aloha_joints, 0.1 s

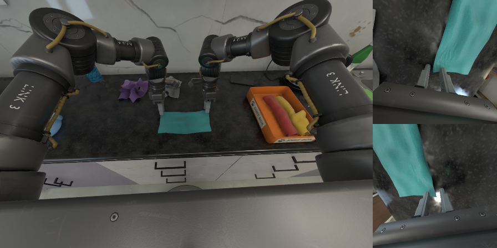R joints 103 7 -126 75 -66 36 67, 547 -134 22, -27 0 -96, 96 0 -27, 24. L joints 102 2 -125 71 -68 37 67, 547 102 21, -27 0 -96, -96 0 27, 25. Torso joints 688. Base. Head -3 56. Camera 121 -3 521, 56 -3 -83, -5 -100 0
[1.782, 0.040, -2.175, 1.237, -1.182, 0.641, 1.172, 0.22, 1.806, 0.117, -2.203, 1.312, -1.146, 0.624, 1.173, 0.22, 0.688, 0.000, 0.000, 0.000, -0.054, 0.979]

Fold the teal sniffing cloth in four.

[1.787, 0.026, -2.198, 1.199, -1.164, 0.647, 1.157, 0.26, 1.806, 0.107, -2.215, 1.275, -1.136, 0.621, 1.154, 0.26, 0.688, 0.000, 0.000, 0.000, -0.054, 0.979]
